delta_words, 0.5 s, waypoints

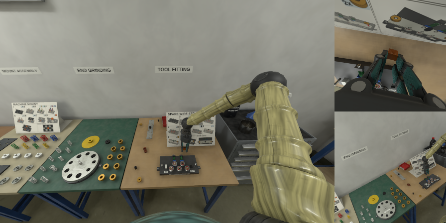R 139 769 562, -3 98 -21, 99 0 -11, 23. Base. Head -17 36. Camera 1698, 0 58 81, 100 0 0

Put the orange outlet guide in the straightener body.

R right 17 up 25 near 45 ccw 32 close 10 B500500500 E501500
